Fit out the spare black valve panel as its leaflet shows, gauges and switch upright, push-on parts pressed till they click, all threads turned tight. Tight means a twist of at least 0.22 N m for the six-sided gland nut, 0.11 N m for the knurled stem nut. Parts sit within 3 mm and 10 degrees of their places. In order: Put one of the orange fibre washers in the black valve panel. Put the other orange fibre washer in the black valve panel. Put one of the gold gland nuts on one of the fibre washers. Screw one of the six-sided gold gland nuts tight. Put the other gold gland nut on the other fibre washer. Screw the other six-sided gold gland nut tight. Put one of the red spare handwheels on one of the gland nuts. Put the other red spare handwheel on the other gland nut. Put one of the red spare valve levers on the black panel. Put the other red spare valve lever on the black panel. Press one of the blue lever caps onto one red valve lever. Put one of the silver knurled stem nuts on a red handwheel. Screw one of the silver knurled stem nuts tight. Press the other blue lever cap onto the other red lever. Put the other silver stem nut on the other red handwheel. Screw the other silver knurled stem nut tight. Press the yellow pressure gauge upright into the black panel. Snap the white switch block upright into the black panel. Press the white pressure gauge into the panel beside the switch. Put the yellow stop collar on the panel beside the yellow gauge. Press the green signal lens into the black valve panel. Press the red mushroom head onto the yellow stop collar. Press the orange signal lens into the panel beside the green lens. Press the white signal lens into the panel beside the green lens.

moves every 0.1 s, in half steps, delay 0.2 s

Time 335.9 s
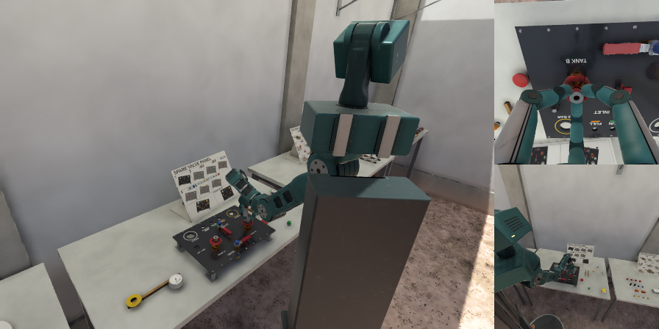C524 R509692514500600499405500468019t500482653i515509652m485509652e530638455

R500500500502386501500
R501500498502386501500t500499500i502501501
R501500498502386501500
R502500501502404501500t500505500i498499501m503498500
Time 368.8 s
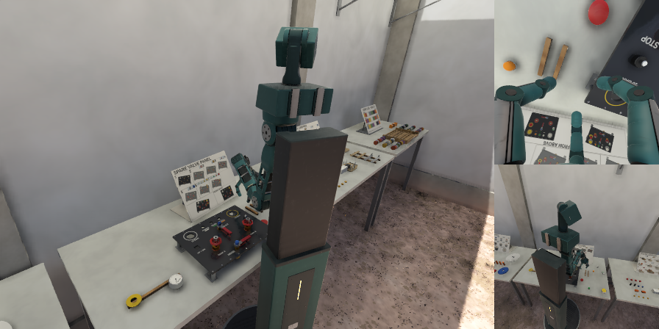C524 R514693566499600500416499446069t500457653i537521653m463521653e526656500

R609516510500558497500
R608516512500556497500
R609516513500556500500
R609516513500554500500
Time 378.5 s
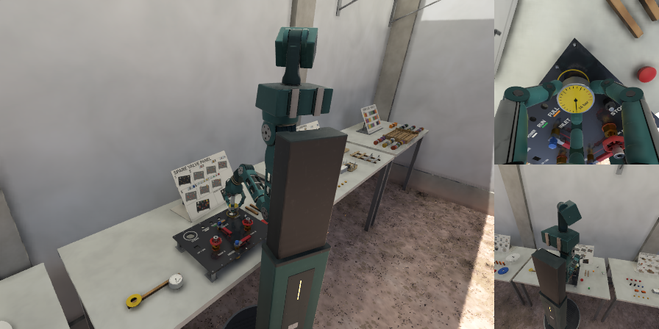C524 R490697547501600500583500445048t500468652i526515652m471517652e535657481

R501500498i466482480m536478479
R500504500500498500500i466482480m536478479
R500508500i466482480m536478479
R499510502500498500500i466482480m536478479
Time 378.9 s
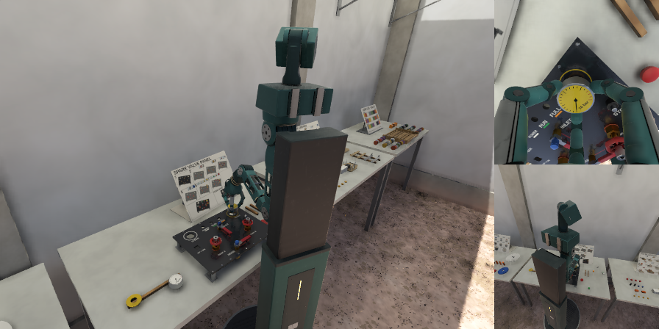C524 R490698547500600500583500445048t500468652i526515652m471517652e535657481

R500510500i466482480m536478479
R500510500i466482480m536478479
R500512500i466482480m536478479
R500512500i466482480m536478479
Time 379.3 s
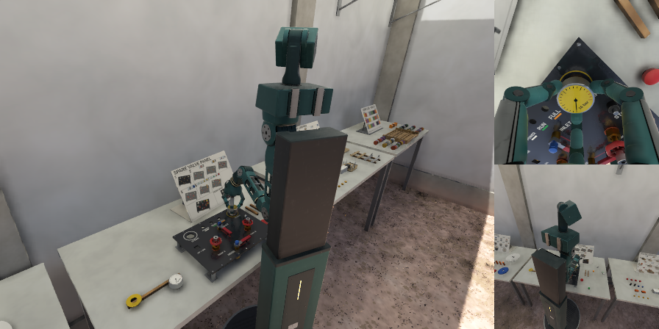C524 R489700547500600500584500446048t500468652i526515652m471517652e535657481

R500510500i466482480m536478479
R500510500i466482480m536478479
R500512500i466482480m536478479
R500512500i466482480m536478479
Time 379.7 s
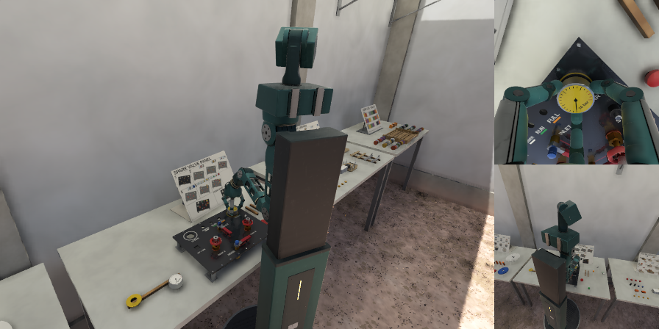C524 R489702547500600500584500446048t500468652i526515652m471517652e535657480

R500510500i466482480m536478479
R500514500i466482480m536478479
R500518500i466482480m536478479
R500524500i466482480m535478479
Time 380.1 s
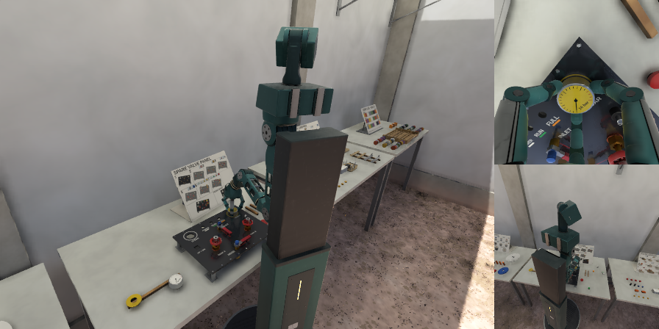C524 R489704547500600500584501446048t500468652i526515652m471517652e536657480

R500528500
R499498502
R499498502498500499500
hold
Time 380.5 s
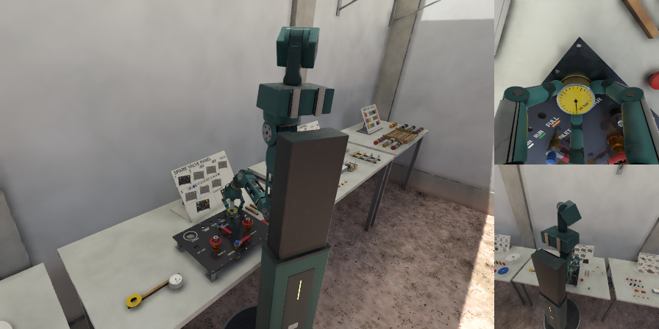C524 R489704547499600501584501446047t500468652i526515651m471517651e535657480

hold
hold
hold
R500496500
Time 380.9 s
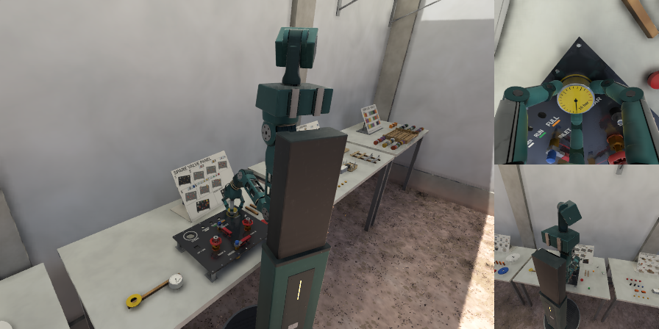C524 R489704547500600500584500446048t500468652i526515652m471517652e536657480

R500492500
hold
R500492500
hold
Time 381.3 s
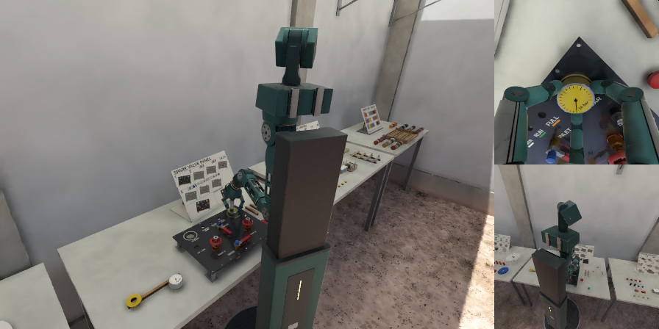C524 R489704547500600500584500446048t500468652i526515652m471517652e536657480

hold
R501498498
hold
R501498498
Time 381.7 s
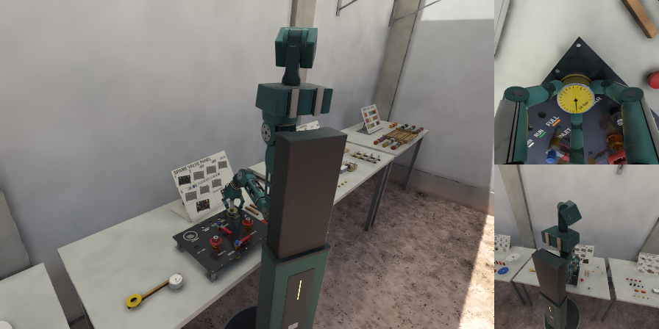C524 R489704547500600500584500446048t500468652i526515652m471517652e536657480

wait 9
R500500500t500523491i472484485m530483485
Rt500509497i488493496m512493496
Rt500499500i500500501m500500501
Rt500499500i501500500m499500500
